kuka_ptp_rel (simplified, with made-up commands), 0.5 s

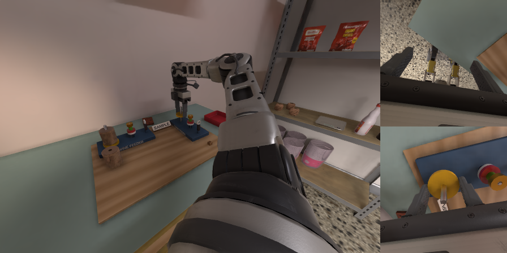R joints -29 114 13 60 -63 85 -84, 386 -620 78, 0 0 -100, -88 48 0, 56. L joints 146 15 -122 72 -36 98 -135, 429 91 287, 0 0 -100, 0 -100 0, 110. Torso joints 248. Base. Head -65 30. Camera 79 -82 346, 37 -78 -50, -90 -43 0

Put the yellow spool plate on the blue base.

R: PTP_REL {A1 -2.75, A2 -1.69, A3 -0.47, A4 1.86, A5 -0.26, A6 -4.31, A7 0.64}
R: GRIP(44.7)
